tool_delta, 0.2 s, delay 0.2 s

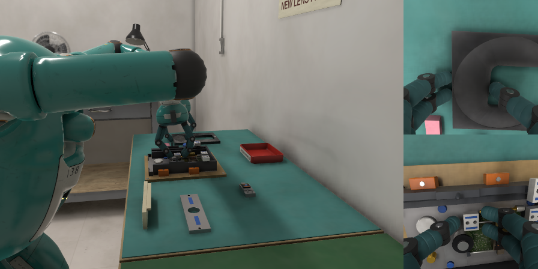R -73 291 892, 10 100 1, 98 -10 18, 25, tips 0 -21 145, 12 20 146, -12 21 146. L -85 308 1132, 0 100 0, 99 0 17, 43, tips 0 30 145, 12 -29 146, -12 -29 146. Base. Camera 324, 0 26 97, 100 0 0

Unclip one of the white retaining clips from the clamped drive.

R500500501499499500501t500500500i500500500m500500500 L499500475500500500513t500506500i500494501m500494501 B500500500
